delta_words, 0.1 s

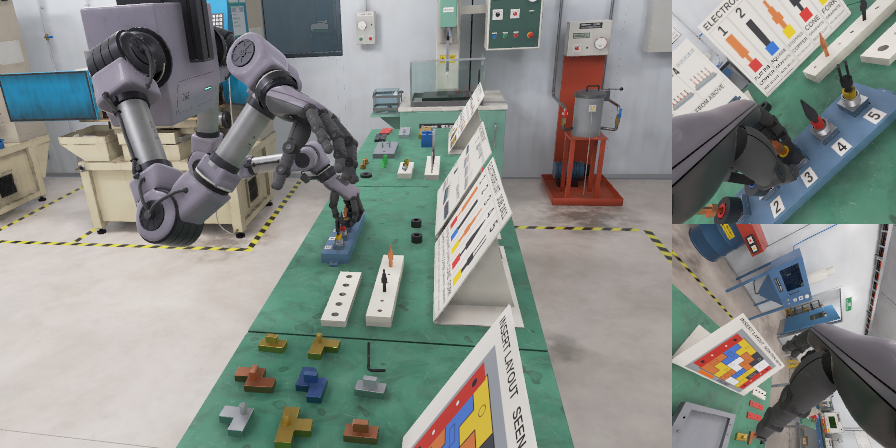R -46 223 727, -9 82 -57, 89 -19 -41, 96, tips 15 -12 123, 26 105 124, 5 106 125, -16 106 122, -40 102 103. L -5 602 1511, 0 100 1, -93 0 37, 29, tips 15 -25 125, 22 -70 126, 5 -68 125, -11 -40 66, -27 -38 59. Base. Camera 666, -2 38 93, 100 6 0

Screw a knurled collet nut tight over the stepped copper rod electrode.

R right 0 L right 1 away 1 cw 27 close 18t501489498i500504499m500506499r500500498l500500499 B500500500
